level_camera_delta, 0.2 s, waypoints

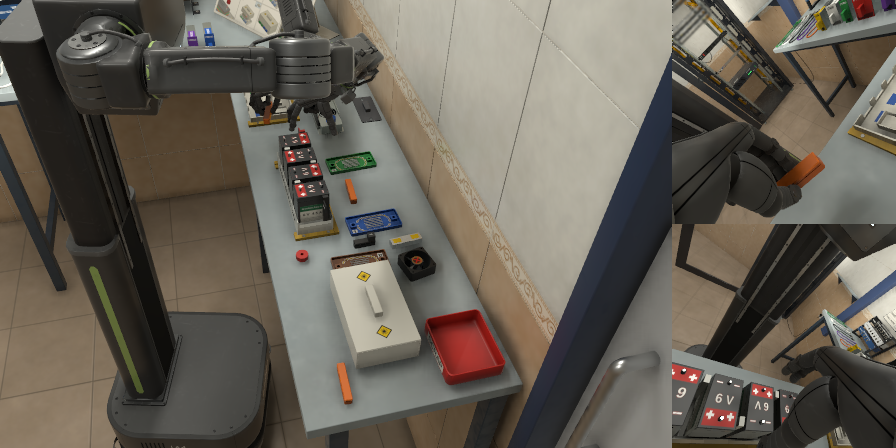R -43 791 1118, 0 100 0, -97 0 23, 80, tips 13 -7 104, 20 86 105, 5 86 106, -8 34 55, -18 33 48. L -160 865 1297, 0 100 0, 100 0 -3, 11, tips 13 -28 104, 20 -52 105, 5 -52 105, -8 -33 50, -18 -33 45. Base. Camera 1886, 0 69 72, 100 -1 0

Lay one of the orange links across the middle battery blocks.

R512493525501541500499t499499500i500500500m500500500r500500501l500500501 L506449485499476500489t501492498i499504499m500504498r500500498l500500499 B500500500
